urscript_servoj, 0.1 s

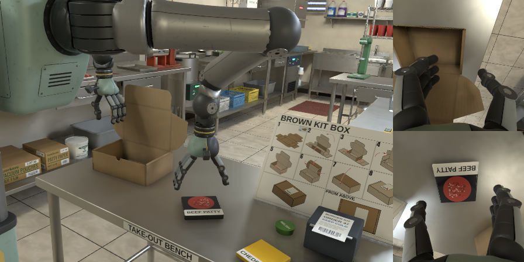R joints 95 60 -124 120 -62 -12 19, 399 -303 91, 0 1 -100, -61 79 1, 126, tips 0 -76 145, 23 74 147, 0 74 147, -23 74 147. L joints 103 35 -114 108 -67 7 69, 501 155 190, -1 -8 -100, 4 100 -8, 78, tips 0 49 145, 23 -47 147, 0 -47 147, -23 -47 146. Torso joints 817. Base. Camera -463 -741 546, 84 45 -30, 48 -87 5
servoj([1.6614, 1.0464, -2.1602, 2.0987, -1.0866, -0.2063, 0.3254]) # right
rq_move(0) # right
set_thumb([0.000, -0.076, 0.145]) # right
set_index([0.023, 0.074, 0.147]) # right
set_middle([0.000, 0.074, 0.147]) # right
set_ring([-0.023, 0.074, 0.147]) # right
servoj([1.8055, 0.6102, -1.9937, 1.8782, -1.1700, 0.1245, 1.2126]) # left
rq_move(97) # left
set_thumb([0.000, 0.049, 0.145]) # left
set_index([0.023, -0.047, 0.147]) # left
set_middle([0.000, -0.047, 0.147]) # left
set_ring([-0.023, -0.047, 0.146]) # left
set_torso([0.817])
set_base([0.000, 0.000, 0.0000])

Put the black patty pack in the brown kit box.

servoj([1.6616, 1.0442, -2.1598, 2.0998, -1.0876, -0.2067, 0.3287]) # right
rq_move(1) # right
set_index([0.023, 0.073, 0.147]) # right
set_middle([0.000, 0.073, 0.147]) # right
set_ring([-0.023, 0.073, 0.147]) # right
servoj([1.8062, 0.6103, -1.9943, 1.8779, -1.1706, 0.1232, 1.2119]) # left
rq_move(96) # left
set_ring([-0.023, -0.048, 0.146]) # left
set_base([-0.001, -0.006, -0.0187])
